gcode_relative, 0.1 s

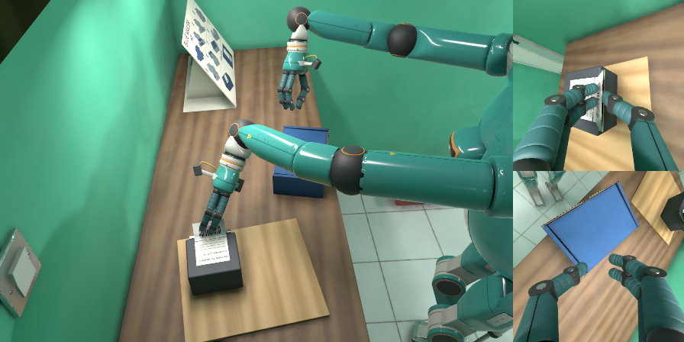R 624 -125 169, -10 49 -87, 35 83 43, 30, tips 0 -24 145, 12 23 146, -12 22 146. L 689 330 105, 15 71 -69, 41 -68 -61, 1, tips 0 10 146, 12 -9 147, -12 -8 148. Base. Camera 284 902 907, 31 -67 -68, -93 -37 -6

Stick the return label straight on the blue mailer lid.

T1 G91 G1 X0.0 Y0.0 Z0.0 A0.0 B0.0 C0.0 S29.8
T2 G91 G1 X0.0 Y0.0 Z0.0 A0.0 B0.0 C0.0 S0.0
T2 M100 (thumb) 0.0 -3.7 -3.4
T2 M100 (index) 0.0 1.9 -2.4
T2 M100 (middle) 0.0 3.0 -2.6
